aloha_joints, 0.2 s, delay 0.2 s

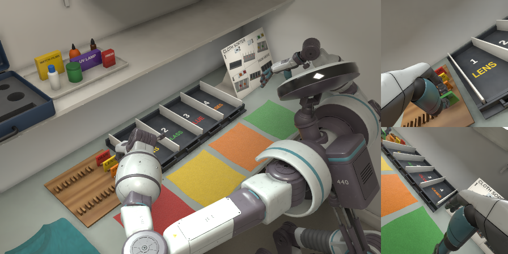R joints 31 63 35 130 82 -93 5, 522 -446 175, 0 -1 -100, 92 39 0, 119, tips 21 -14 152, 30 130 154, 6 130 155. L joints 114 80 -79 124 60 -66 52, 674 382 91, 1 0 -100, -100 -4 -1, 2, tips 22 -46 152, 30 -69 154, 5 -70 154. Torso joints 310. Base. Camera -192 963 1131, 53 -57 -63, -72 -69 2
[1.990, 1.397, -1.377, 2.161, 1.052, -1.153, 0.902, 0.02, 0.022, -0.046, 0.152, 0.030, -0.069, 0.154, 0.005, -0.070, 0.154, 0.548, 1.100, 0.606, 2.276, 1.431, -1.631, 0.091, 1.00, 0.021, -0.014, 0.152, 0.030, 0.130, 0.154, 0.006, 0.130, 0.155, 0.310, 0.000, 0.000, 0.000]

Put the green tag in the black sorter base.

[1.973, 1.430, -1.345, 2.331, 1.023, -1.234, 1.023, 0.00, 0.024, -0.069, 0.143, 0.029, -0.053, 0.148, 0.006, -0.063, 0.151, 0.548, 1.101, 0.603, 2.274, 1.431, -1.629, 0.090, 1.00, 0.021, -0.014, 0.152, 0.030, 0.130, 0.154, 0.006, 0.130, 0.155, 0.310, 0.000, 0.000, 0.000]
